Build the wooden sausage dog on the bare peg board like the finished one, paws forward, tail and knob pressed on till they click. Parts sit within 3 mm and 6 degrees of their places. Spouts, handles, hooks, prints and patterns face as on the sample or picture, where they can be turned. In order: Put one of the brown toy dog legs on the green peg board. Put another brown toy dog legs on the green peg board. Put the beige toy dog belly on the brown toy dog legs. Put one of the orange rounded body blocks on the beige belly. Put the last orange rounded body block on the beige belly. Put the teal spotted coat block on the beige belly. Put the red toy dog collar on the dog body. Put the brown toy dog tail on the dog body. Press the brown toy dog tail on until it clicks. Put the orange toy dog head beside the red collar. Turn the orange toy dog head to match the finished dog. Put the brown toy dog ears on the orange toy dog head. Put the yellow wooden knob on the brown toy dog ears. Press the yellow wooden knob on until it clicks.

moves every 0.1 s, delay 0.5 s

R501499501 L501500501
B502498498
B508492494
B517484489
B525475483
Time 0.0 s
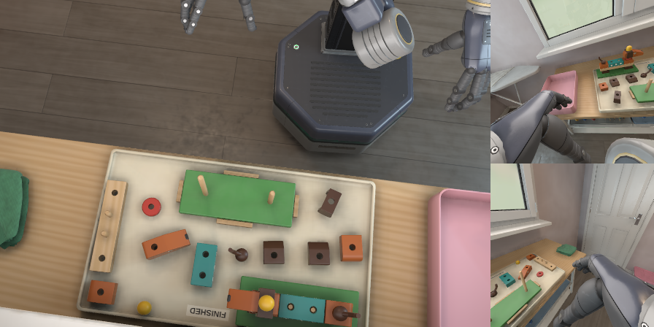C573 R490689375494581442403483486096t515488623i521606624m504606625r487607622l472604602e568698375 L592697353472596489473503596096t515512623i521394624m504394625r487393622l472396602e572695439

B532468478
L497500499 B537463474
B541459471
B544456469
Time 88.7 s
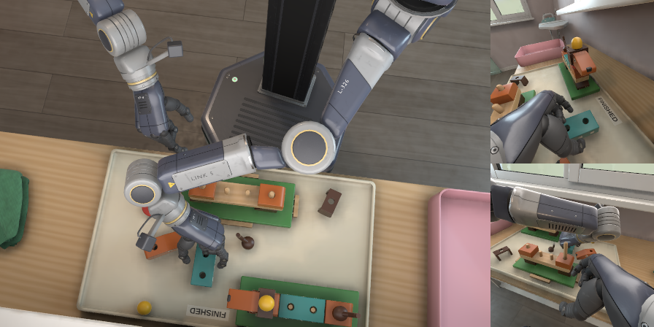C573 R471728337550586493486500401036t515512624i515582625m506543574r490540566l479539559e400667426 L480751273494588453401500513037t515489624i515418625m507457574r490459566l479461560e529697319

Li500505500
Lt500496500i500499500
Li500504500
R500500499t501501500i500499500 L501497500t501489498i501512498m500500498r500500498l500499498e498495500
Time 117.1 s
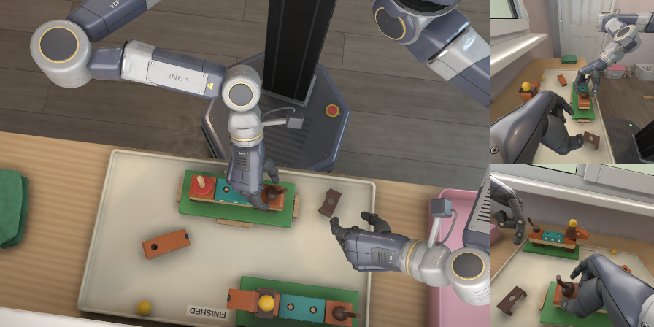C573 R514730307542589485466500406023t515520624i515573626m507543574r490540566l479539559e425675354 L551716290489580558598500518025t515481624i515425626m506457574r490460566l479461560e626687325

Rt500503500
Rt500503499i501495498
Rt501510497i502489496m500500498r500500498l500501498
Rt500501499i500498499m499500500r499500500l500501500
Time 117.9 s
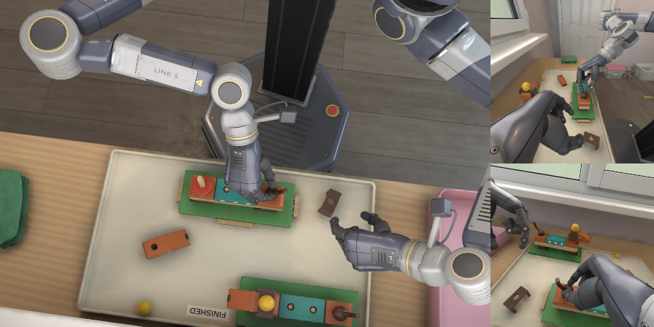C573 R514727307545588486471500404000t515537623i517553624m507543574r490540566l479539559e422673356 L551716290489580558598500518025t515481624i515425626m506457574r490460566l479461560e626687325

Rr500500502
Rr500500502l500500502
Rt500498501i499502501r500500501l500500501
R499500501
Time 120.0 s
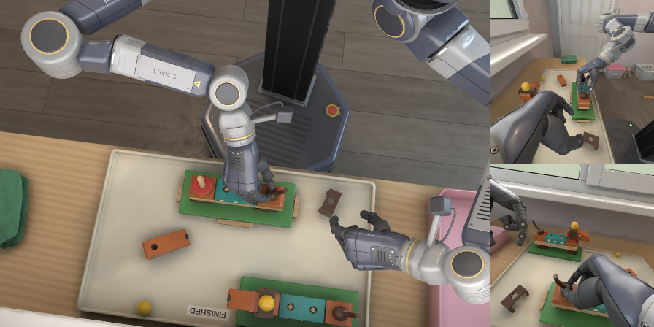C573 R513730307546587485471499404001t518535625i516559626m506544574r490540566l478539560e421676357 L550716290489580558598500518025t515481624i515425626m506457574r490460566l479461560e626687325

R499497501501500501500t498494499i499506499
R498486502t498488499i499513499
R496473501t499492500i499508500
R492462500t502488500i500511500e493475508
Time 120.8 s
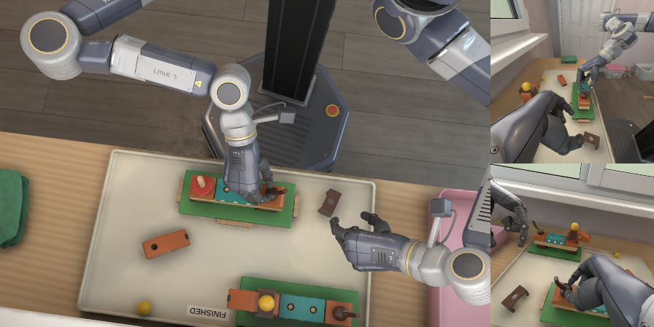C573 R513726307545588486471500404011t512529624i515566625m506544574r490540566l478539560e421672357 L551716290489580559598500518025t515481624i515425626m506457574r490460566l479461560e626687325

R455504481500489497500
R455510480500488498500
R456513481500488498500
R456515482500488498500e495529512
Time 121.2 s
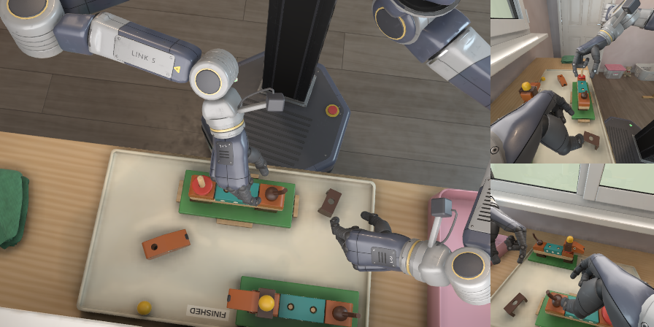C573 R505710304547588490478500402029t515516625i515577626m506544574r490540566l478539560e412665369 L551716290489580558598501518025t515481624i515425626m506457574r490460566l479461560e626687325

R457518482500488498500e500531505
R460522483500488499500e504532499
R463526484499488499500e508531493
R465530485500488499500e511527488
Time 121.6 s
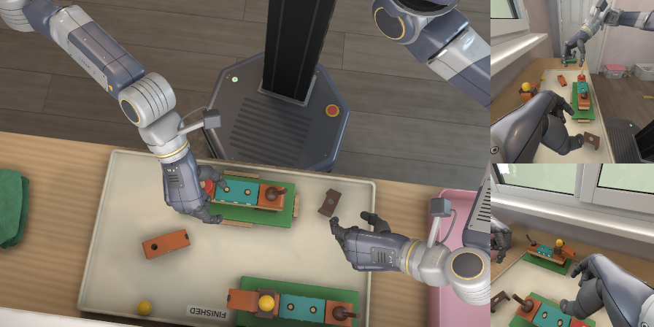C573 R485712296551586499495501400030t515516624i515578626m506544574r490540566l478539560e405674381 L550716290489580558598500518025t515481624i515425626m506457574r490460566l479461560e626687325

R468533486500488499500e514522483
R471534487500489498500
R476532490500491499500
R482527493500493500500
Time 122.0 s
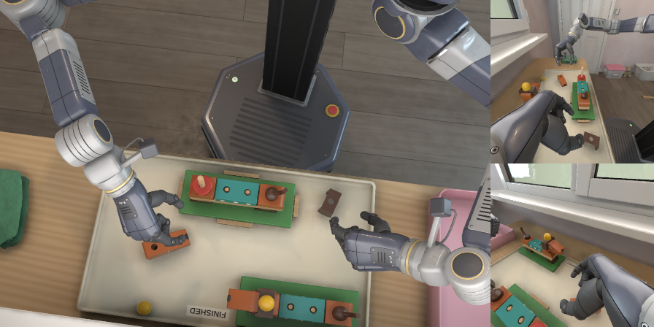C573 R467721288554584508513502401030t515515624i515578626m506544574r490540566l478539560e406688381 L550716290489580558598500518025t515481624i515425626m506457574r490460566l479461560e626687325

R488517496500496500500
R495507499
R499501501
hold
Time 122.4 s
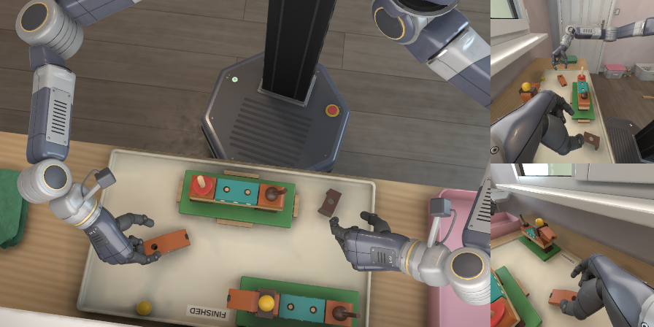C573 R453736282554582518529501404030t515515624i515578626m506544574r490540566l478539560e412697374 L550716290489580558598500518025t515481624i515425626m506457574r490460566l479461560e626687325

hold
R505506502
R510512503499500500500
R511515504
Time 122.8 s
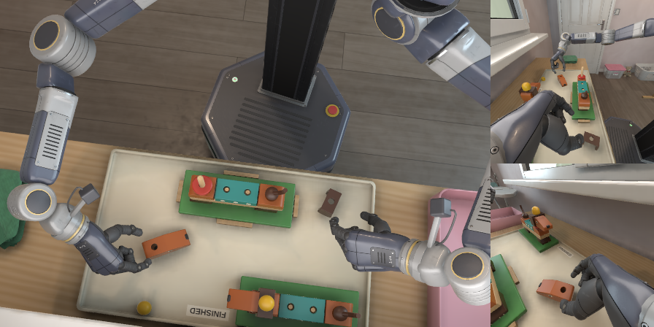C573 R449742280554582521534501406030t515515624i515578626m506544574r490540566l478539560e415698371 L550716290489580558598500518025t515481624i515425626m506457574r490460566l479461560e626687325

R510514504499500500500e502507502
R509511504e501504502
R506508503t500505500i500495500
R503505502i500494500
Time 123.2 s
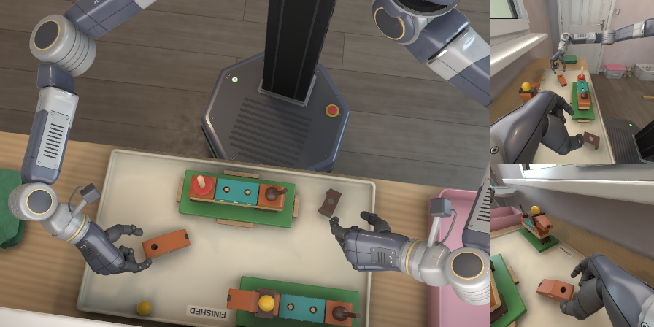C573 R450744281553582521534501406030t515515624i515578626m506544574r490540566l478539560e415700371 L550716290489580558598500518025t515481624i515425626m506457574r490460566l479461560e626687325

R502502502t500505500i500494500
R501500501t500504500i500494500
Rt500504500i500494500
Ri500494500
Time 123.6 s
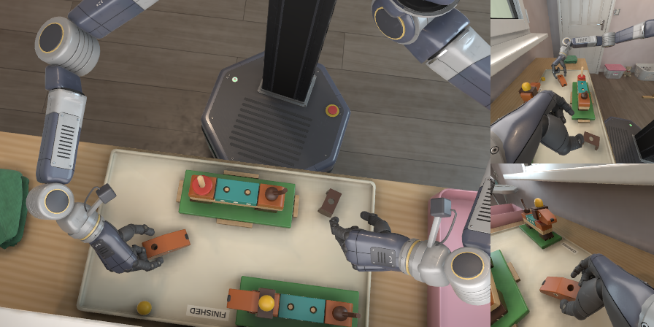C573 R455750282553582520534500406030t515516624i515578626m506544574r490540566l478539560e416703373 L550716290489580558598500518025t515481624i515425626m506457574r490460566l479461560e626687325

Ri500495499
Rt501512498i502488497m500500497r500501498l501500498
R500498501t502520495i503481494r500500497
R500489502500499500500t502522494i503480493m500500497l501500497
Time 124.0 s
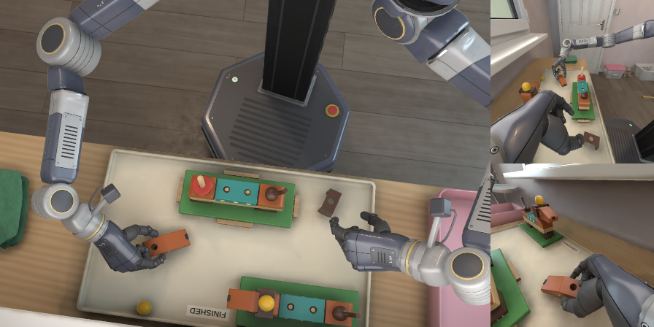C573 R455751282553582520534500406021t515521624i515571626m506543574r490540566l478539560e416703373 L550716290489580558598500518025t515481624i515425626m506457574r490460566l479461560e626687325

R501477502500497500500t502523494i503478493m500500497r500500497
R502465502500492500500m500500497r500500497l501500497
R504458503500487500500m500500497r500500497e502476484
R506455506500485500500m500500497r500500497l500500498e503473482
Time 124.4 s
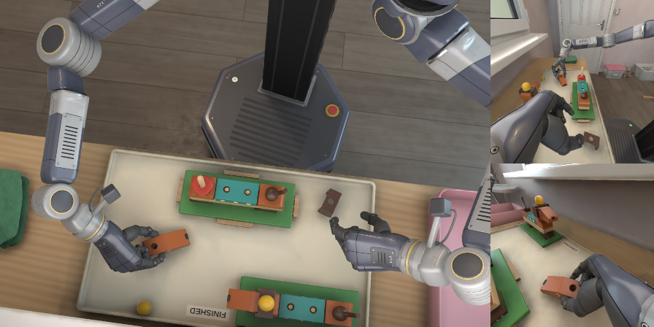C573 R455751282553582520534500406019t515522624i516568626m506544572r490540564l479539558e416703373 L550716290489580558598500518025t515481624i515425626m506457574r490460566l479461560e626687325

R508453508500483499500m500500497r500500497l500500498e506473483
R510453511500483499500
R512456514500483500500m500500497r500501498l500501498
R516460519500483500500
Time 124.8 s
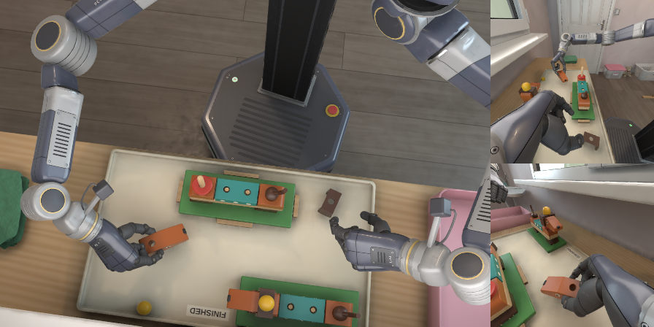C573 R456737283551582526545500411018t515523624i516568625m507544569r490540561l479539555e415696369 L550716290489580558598500518025t515481624i515425626m506457574r490460566l479461560e626687325

R520466524500482500500
R525479531500482500500m500501498r499501499l500501499e500491499
R528490535501483500500
R528499536501484500500
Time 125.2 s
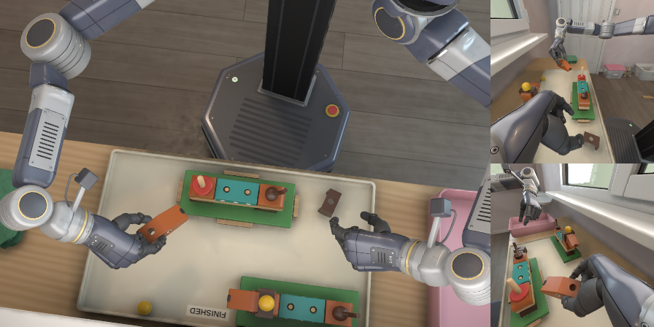C573 R460718287543582538566500425018t515523624i516568625m507544565r491540558l479540553e417685363 L550716290489580558598500518025t515481624i515425626m506457574r490460566l479461560e626687325

R527504533500485499500r500502499l500501499
R521506528501488499500e500508502
R515506521501492500500e499504503
R508504512
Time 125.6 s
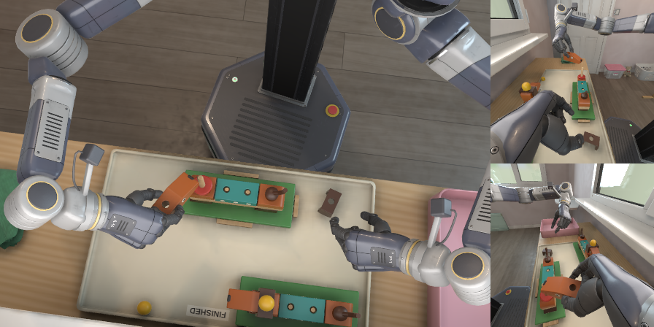C573 R470708300531582548583501445018t515523624i516568625m507545563r490541557l478541551e417681362 L550716290489580558598500518025t515481624i515425626m506457574r490460566l479461560e626687325

R503501504
hold
hold
hold
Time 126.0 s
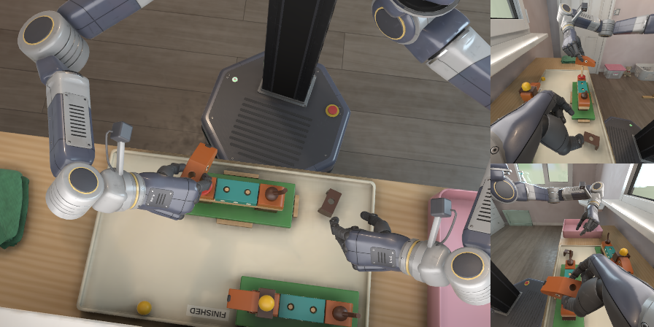C573 R479710312522582553592501461018t515523624i516568625m507545562r490543556l478542551e417685363 L550716290489580558598500518025t515481624i515425626m506457574r490460566l479461560e626687325

R500500500501501499500t503523494
R501502499502501498500
R501504499
R500504500
R499505501
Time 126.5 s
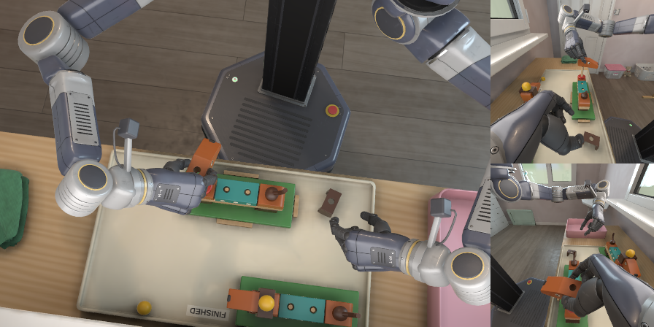C573 R480710313522582553592501462018t515523624i516568625m507545562r490543556l478542551e417685363 L550716290489580558598500518025t515481624i515425626m506457574r490460566l479461560e626687325

R499505502
R500505502
R500503501
hold
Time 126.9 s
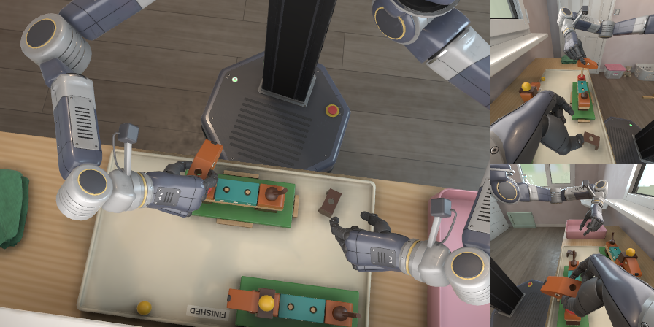C573 R481712312524580555592500461018t516523624i516568626m507545562r490543556l478542551e417687363 L550716290489580558598500518025t515481624i515425626m506457574r490460566l479461560e626687325

hold
R500509501
R500518502500501500500
R500521502
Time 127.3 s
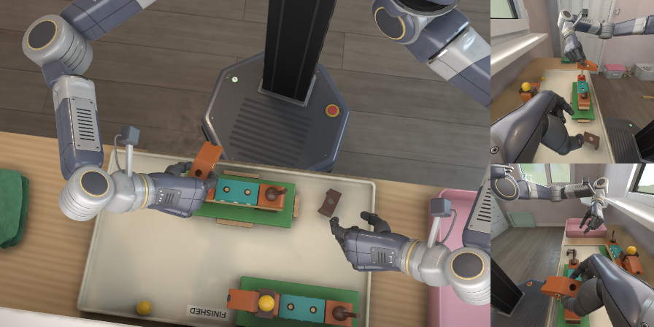C573 R480714312524580554592500461018t516523624i516568626m507545562r490543556l478542551e417688363 L550716290489580558598500518025t515481624i515425626m506457574r490460566l479461560e626687325

R500520501e501507501
R500516501
R500510501t503517496i501484496
R499505501t501506499i500494499
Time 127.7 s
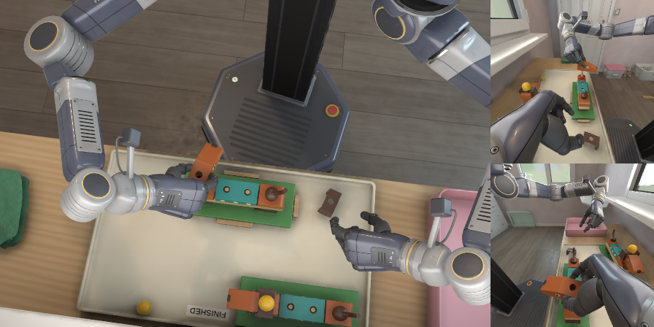C573 R481718312524580554592500460018t516523624i516568626m507545562r490543556l478542551e418690364 L551716290489580558598500518025t515481624i515425626m506457574r490460566l479461560e626687325

R499503501t500499500i500501500
Rt499498500i501502500
Rt499497500i501503500
Rt500496500i501504500
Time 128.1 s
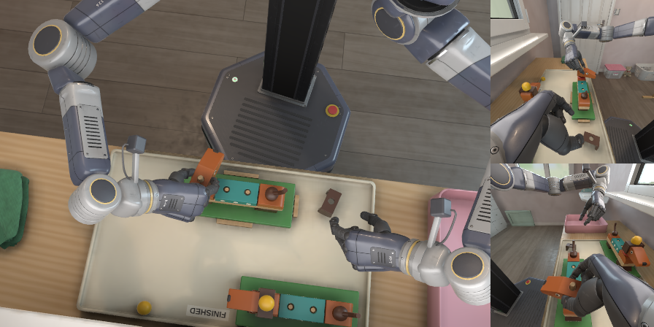C573 R481725312524580554592500460019t516523624i516568626m507545562r490543556l478542551e418693365 L550716290489580558598500518025t515481624i515425626m506457574r490460566l479461560e626687325

Rt500493500i500508500m500499505r500498504l500498504
Rt500496500i499506500m500499506r500499504l500499503
Rm500500506r500498507l501498506
R500499501m500500506r500500504l501499502 Lt500502500i500498500
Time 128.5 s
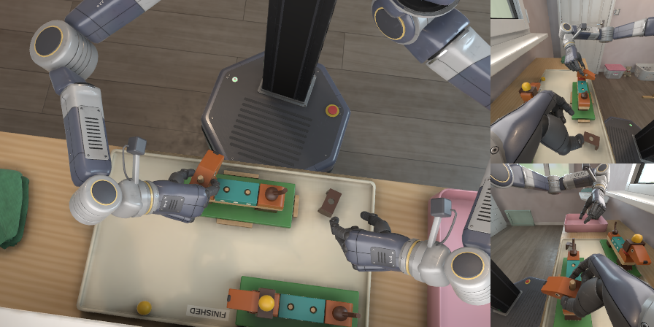C573 R480726312524580554592500460022t516520625i516571626m507545562r490543556l478542551e418694365 L550716290489580558598500518025t515481624i515425626m506457574r490460566l479461560e626687325

R498491497m500500506r500500503l500500502 L491500503500502500500t500504500i500496500
R494482491r500500502l500500502 L480500506500504500500
R481479489499505501500r500500502 L468499508499507500500
R467481492500511500500 L458499510499509500500e476495478
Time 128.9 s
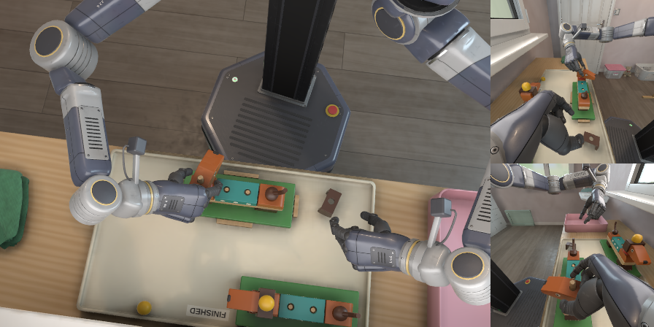C573 R480726312524580554592500460031t516515625i516578626m507544568r490541560l478540554e418694365 L550716290489580558598500518025t515481624i515425626m506457574r490460566l479461560e626687325

R457486497500516500500r500500502l500500502e481493522 L452499512499510500500
R454492501500518500500r500499501e479496529 L451499512499511500500
R455496504500518500500r500499501e481500530 L451499512499511500500
R458497505500517500500l501500501e484501529 L451499512500511500500
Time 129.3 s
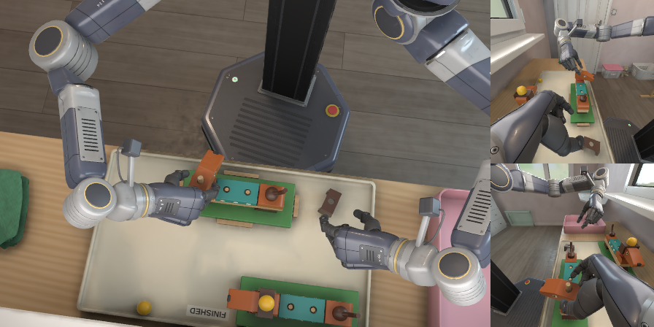C573 R477720309525581553590500457031t515515625i515578626m507544574r490541564l478540557e418690363 L543716292492581559599501512030t515485624i515422626m506457574r490460566l479461560e621688321

R464498505500514500500 L451500512500511500500
R471499504500510500500 L452500511499511500500
R483500502500505500500 L452500511499511500500
L452500512499511500500e446494491
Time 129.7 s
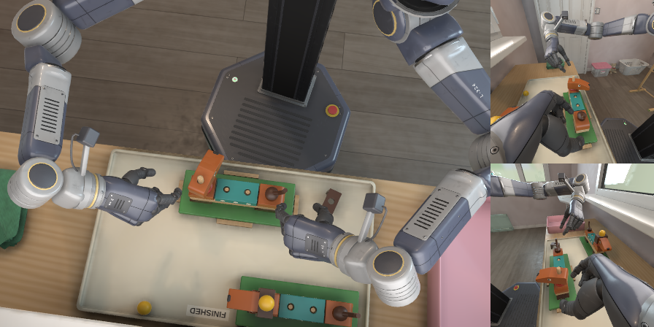C573 R458716308538581545576500436031t515515625i515578626m507544574r490540566l478540559e409688375 L522716297502581558600500495030t515485624i515422626m506457574r490460566l479461560e607685310

R500499501 L454501512499510501500e445492494
L456501511499510501500e446494500
L464501510499508500500e452497503
L472501508499505500500e464497505
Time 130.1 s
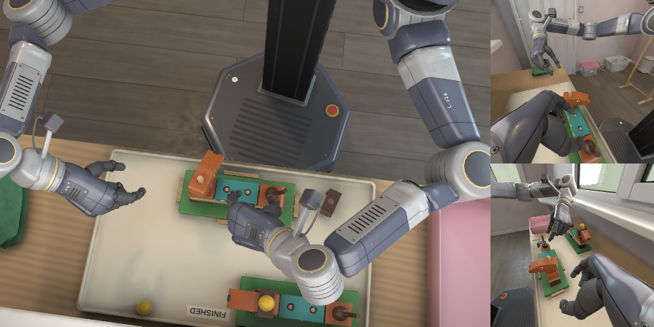C573 R445716309545581539565500424031t515515625i515578626m507544574r490540566l479539560e406689383 L500716301513581557598500478030t515485624i515422626m506457574r490460566l479461560e585684303

L485500505500502501500
L496499502500501501500
hold
hold
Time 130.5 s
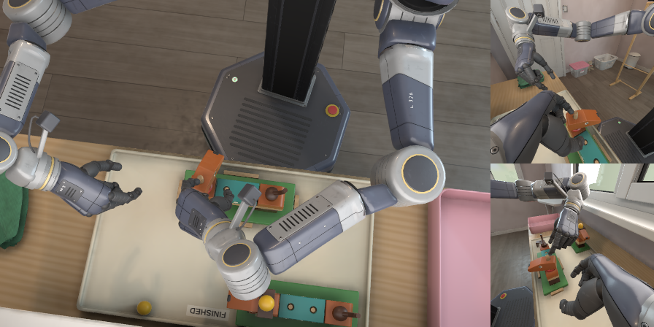C573 R445716309545581539565500424031t515515625i515578626m507544574r490540566l479539560e406689383 L481717306522582553593499464030t515485624i515422626m506457574r490460566l479461560e562682302

hold
hold
hold
R503499500 L503500500
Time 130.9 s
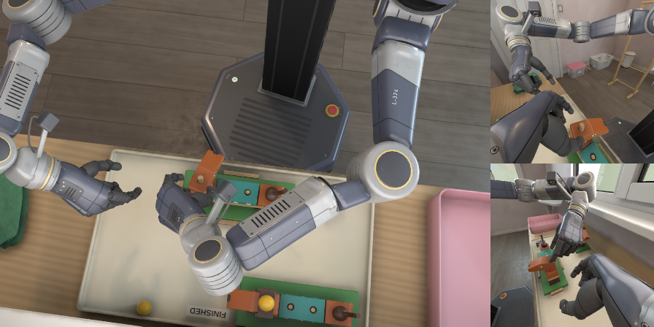C573 R445716309545581539565500424031t515515625i515578626m507544574r490540566l479539560e406689383 L477717307522582553592500461030t515485624i515422626m506457574r490460566l479461560e556681303

hold
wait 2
L503506506500501500500
L504512510
L505515511500501500500
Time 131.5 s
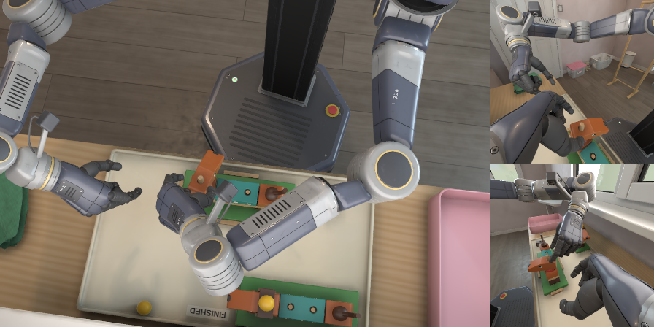C573 R445716309545581539565500424031t515515625i515578626m507544574r490540566l479539560e406689383 L477717307522582553592500461030t515485624i515422626m506457574r490460566l479461560e557681303

L506514511500502500500
L505512509
L503508507t500495500i500505500
L503505505t500494500
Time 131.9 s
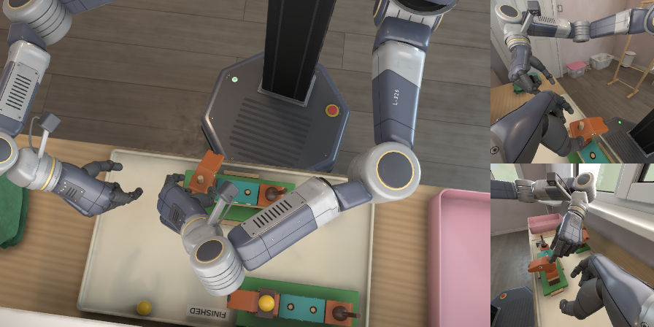C573 R445716309545581539565500424031t515515625i515578626m507544574r490540566l479539560e406689383 L478719308523582553592500461030t515485624i515422626m506457574r490460566l479461560e558683303

Li500506500
L502500501t500496500i500506500
L501500501t500496500i500506500
Li500506500
